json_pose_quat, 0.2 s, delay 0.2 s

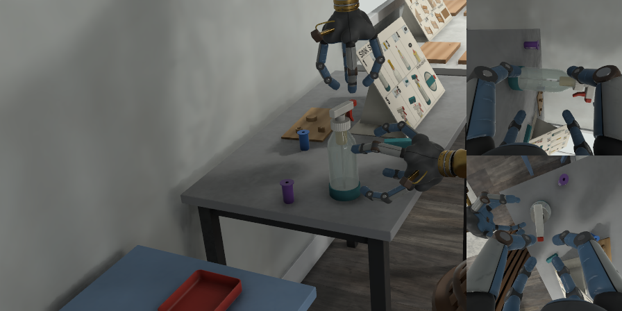R 527 41 287, 0 -1 -100, -13 -99 1, 54, tips 0 -37 179, 36 0 179, 0 37 179, -38 0 179. L 504 150 114, 71 -69 -17, 58 42 70, 129, tips 0 74 179, 74 0 179, 0 -75 178, -74 0 179. Base. Camera 832 1551 809, 1 -91 -41, -99 5 -13
{"right": {"position": [0.527, 0.041, 0.287], "rotation": [0.004, 0.998, -0.065, 0.000], "gripper": 0.054, "thumb": [0.000, -0.037, 0.179], "index": [0.036, 0.000, 0.179], "middle": [0.000, 0.037, 0.179], "ring": [-0.038, 0.000, 0.179]}, "left": {"position": [0.504, 0.150, 0.114], "rotation": [0.643, 0.537, 0.546, 0.005], "gripper": 0.129, "thumb": [0.000, 0.074, 0.179], "index": [0.074, 0.000, 0.179], "middle": [0.000, -0.075, 0.178], "ring": [-0.074, 0.000, 0.179]}, "base": [0.000, 0.000, 0.000]}

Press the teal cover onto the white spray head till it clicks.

{"right": {"position": [0.464, -0.031, 0.258], "rotation": [0.016, 0.998, 0.064, -0.006], "gripper": 0.045, "thumb": [0.000, -0.033, 0.177], "index": [0.032, 0.000, 0.178], "middle": [0.000, 0.033, 0.178], "ring": [-0.034, 0.000, 0.178]}, "left": {"rotation": [0.643, 0.537, 0.546, 0.006], "gripper": 0.128, "middle": [0.000, -0.074, 0.178]}}
